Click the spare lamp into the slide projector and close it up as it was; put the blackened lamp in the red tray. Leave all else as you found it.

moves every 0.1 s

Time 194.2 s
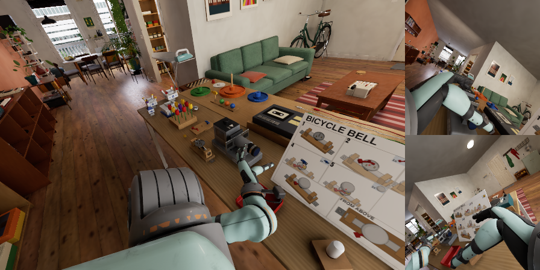C537 R584594230434509575575495566081t513490603i518589604m503590605e575560121 L531599344566509575570529435080t513510603i518411604m503411605e449625294 E573535

R499499500 L499499500
B499502500
B497507500
R498498501 B494515500
B490523500
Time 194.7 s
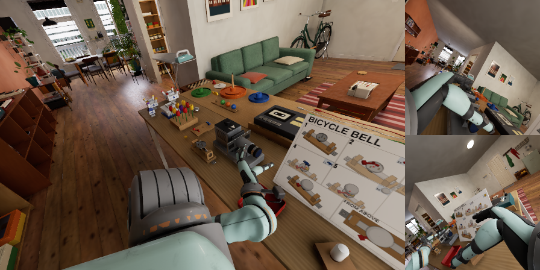C536 R584594231434509575575495566081t513490603i518589604m503590605e575560121 L531599345566509575570530435080t513510603i518411604m503411605e449625295 E573535

B487530500
B484536500
B482542500
B480547500
B477552500
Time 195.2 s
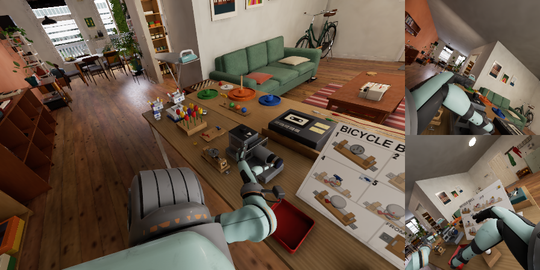C537 R584594231434509575575495566081t513490603i518589604m503590605e577560119 L531599344566509575570529435080t513510603i518411604m503411605e450625293 E573535

B475557501
B474560501
B474562500
B473564500
B472565500
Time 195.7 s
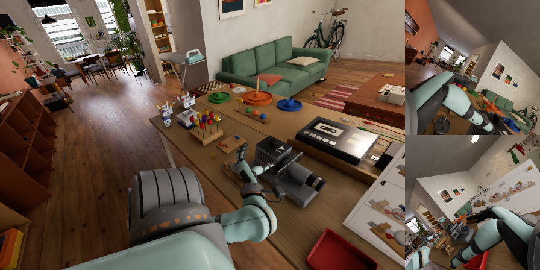C537 R584594230434509575575495566081t513490603i518589604m503590605e578560118 L531599344566509575570529435080t513510603i518411604m503411605e451625291 E573535

B472564500
B473562500
B474561501
B475558501
B476554500
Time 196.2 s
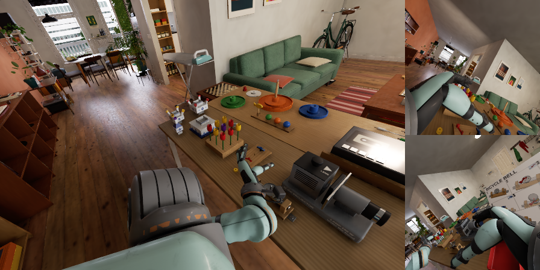C537 R585594230434509575575495566081t513490603i518589604m503590605e578560118 L531599344566509575570529435080t513510603i518411604m503411605e451625291 E573535

B478550500
B481545500
B484539500
B486532500
B489526500
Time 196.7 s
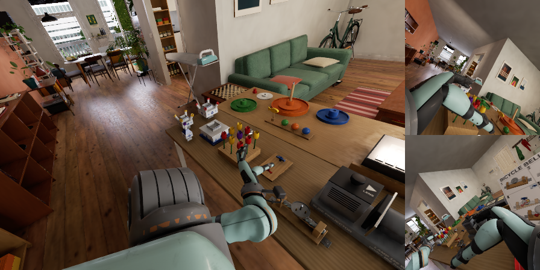C537 R585594230434510575575495566081t513490603i518589604m503590605e576560120 L531599344566509575570529435080t513510603i518411604m503411605e450625293 E573535

B492519500
B495511500
hold
hold
hold
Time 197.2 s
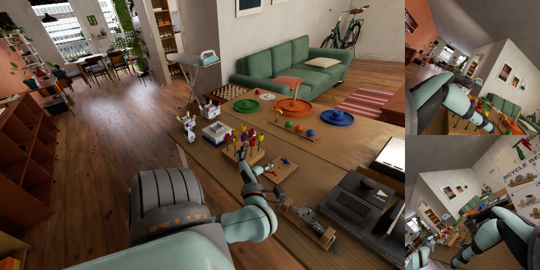C537 R585594230434509575575495566081t513490603i518589604m503590605e575560121 L531599344566509575570529435080t513510603i518411604m503411605e449626294 E573535

hold
hold
hold
hold
hold
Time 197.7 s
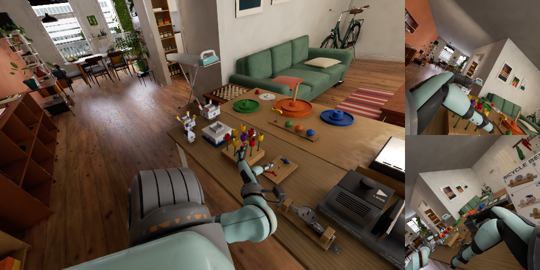C537 R584594230434509575575495566081t513490603i518589604m503590605e576560121 L531599344566509575570529435080t513510603i518411604m503411605e449625294 E573535

hold
E492500
E472501
E442503
E411504
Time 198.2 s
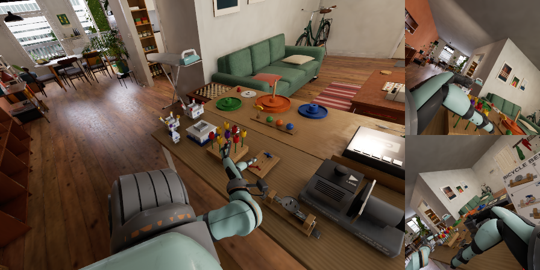C538 R583593243424509564564495577081t513490603i518589604m503590605e591559133 L513598348554509584579529446080t513510603i518411604m503411605e440625286 E564535

E382505
E361506
E349506
E347506
E355506
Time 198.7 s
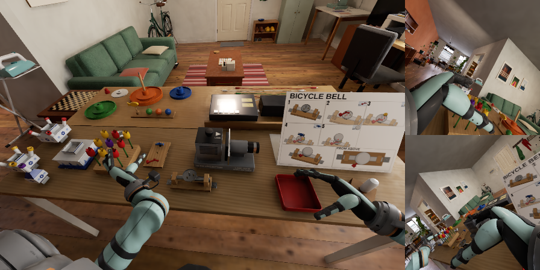C545 R549591296401509493493495600081t513490603i518589604m503590605e630557222 L426596323481509598594529516080t513510603i518411604m503411605e416622228 E520537

E373506
E398505
E431503
hold
hold
